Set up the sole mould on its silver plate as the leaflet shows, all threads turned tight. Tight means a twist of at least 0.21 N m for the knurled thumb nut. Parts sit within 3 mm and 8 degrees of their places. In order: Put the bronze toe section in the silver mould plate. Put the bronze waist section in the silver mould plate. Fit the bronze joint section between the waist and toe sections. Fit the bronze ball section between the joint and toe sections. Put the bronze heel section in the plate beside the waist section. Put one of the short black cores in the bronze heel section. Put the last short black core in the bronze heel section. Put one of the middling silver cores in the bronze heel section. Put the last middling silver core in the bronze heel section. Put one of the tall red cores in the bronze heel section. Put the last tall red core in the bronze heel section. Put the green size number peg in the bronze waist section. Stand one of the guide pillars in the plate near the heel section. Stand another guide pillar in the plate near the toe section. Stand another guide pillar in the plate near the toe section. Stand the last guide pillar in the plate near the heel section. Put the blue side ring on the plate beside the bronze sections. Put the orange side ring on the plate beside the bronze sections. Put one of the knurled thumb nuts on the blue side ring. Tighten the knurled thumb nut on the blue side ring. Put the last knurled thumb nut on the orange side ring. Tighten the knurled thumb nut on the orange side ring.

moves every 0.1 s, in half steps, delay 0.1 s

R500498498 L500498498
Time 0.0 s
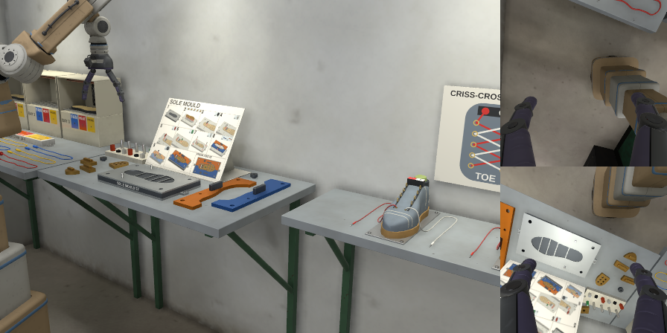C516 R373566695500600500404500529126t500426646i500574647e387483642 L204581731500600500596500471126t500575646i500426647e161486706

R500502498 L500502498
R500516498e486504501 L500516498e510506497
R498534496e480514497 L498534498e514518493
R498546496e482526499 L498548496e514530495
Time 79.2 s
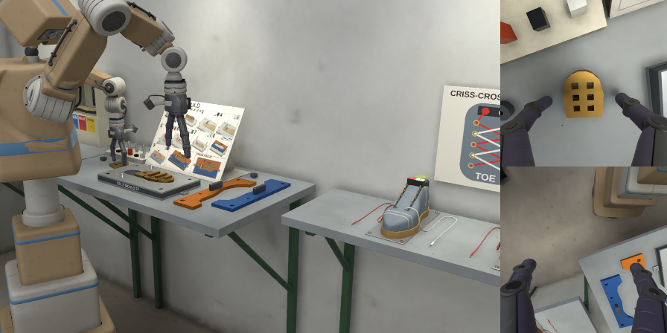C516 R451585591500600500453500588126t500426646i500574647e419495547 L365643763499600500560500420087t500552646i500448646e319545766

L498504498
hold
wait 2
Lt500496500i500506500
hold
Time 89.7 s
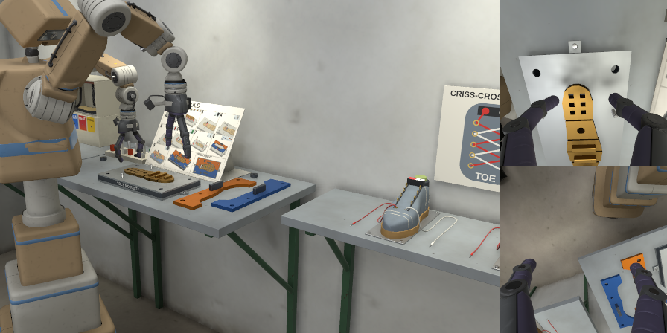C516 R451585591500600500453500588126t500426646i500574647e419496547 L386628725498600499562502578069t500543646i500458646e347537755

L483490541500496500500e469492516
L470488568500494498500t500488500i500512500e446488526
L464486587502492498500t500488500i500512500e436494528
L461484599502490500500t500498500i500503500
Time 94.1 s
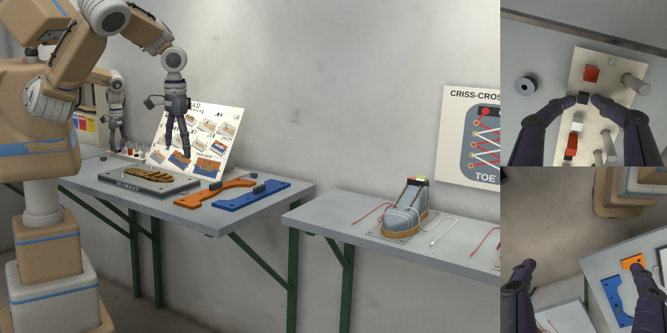C516 R451585591500600500453500588126t500426646i500574647e419496547 L355640804500600500538500592019t500518646i500482646e322549765

Lt500495500i500504500
Lt500495500i500504500
Lt500495498i500506498
Lt500486493i500520491
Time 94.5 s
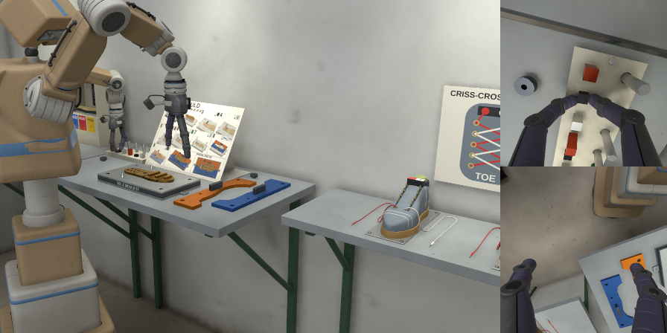C516 R451585591500600500453500588126t500426646i500574647e419496547 L355640804500600501538499592013t500514647i500485647e322549765

Lt500478488i500532482
L498490496t500476487i500535480
L498474496
L503454486i500534480
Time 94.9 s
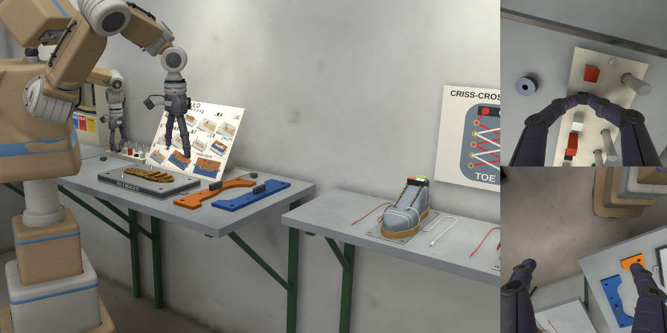C516 R451585591500600500453500588126t500426646i500574647e419496547 L354639804500600500538500592009t500512645i500486646e322549765

L512436465500502500500
L520436439
L528446416500504500500
L536464401e492470497
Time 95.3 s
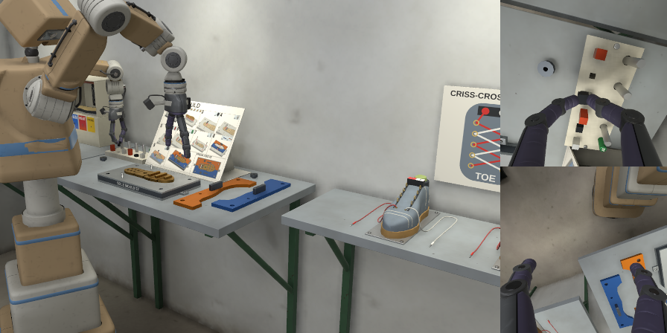C516 R451585591500600500453500588126t500426646i500574647e419496547 L359627793501600501540499592009t500512645i500487645e315542766

L537476397498504502500
L539482393498506502500
L539488395498506500500e528482494
L537492395496504500500e538478491
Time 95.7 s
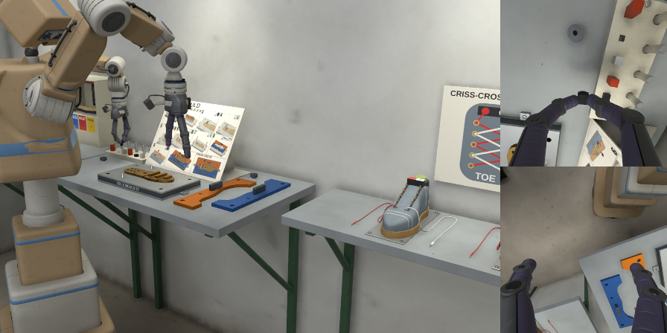C516 R451585591500600500453500588126t500426646i500574647e419496547 L366624775500600502543498590009t500512645i500487645e316538765

L537494395496504500500
L539498395498504500500
L539500395498504500500
L539502393498506500500
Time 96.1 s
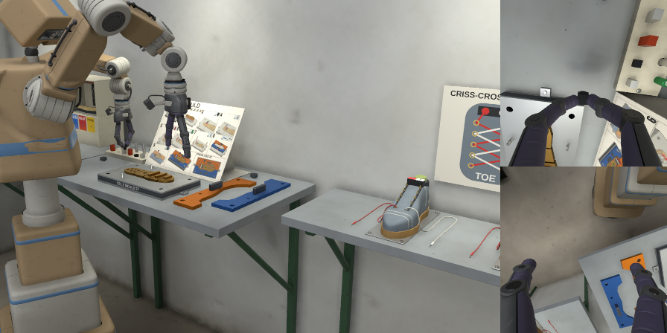C516 R451585591500600500453500588126t500426646i500574647e419495547 L376623752500600501546499589008t500512645i500487645e328535762

L537504395
L537508397498504500500e578494467
L537508399498504500500
L536510401498506500500
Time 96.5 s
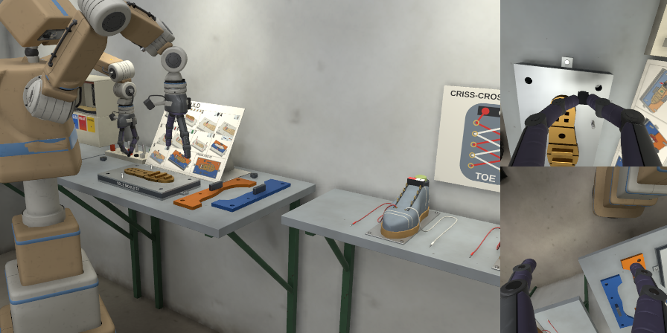C516 R451585591500600500453500588126t500426646i500574647e419495547 L384625733500600501549499587008t500512645i500487645e339534758

L534514406
L529518422498504498500
L520520447
L508518471
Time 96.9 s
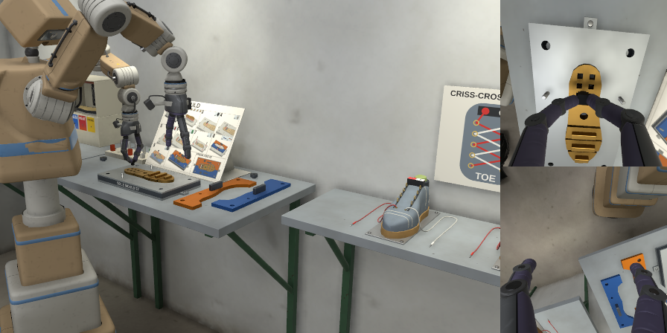C516 R451585591500600500453500588126t500426646i500574647e419495547 L391628715500600500551500586008t500512645i500487645e355536749

L499508490
L498500498
hold
hold
hold
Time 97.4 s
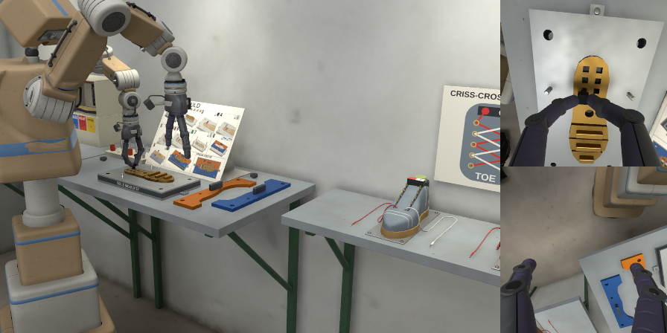C516 R451585591500600500453500588126t500426646i500574647e419495547 L392630713500600500551500586008t500512645i500487645e358538747

hold
L496498504
hold
L496498502
L496498500
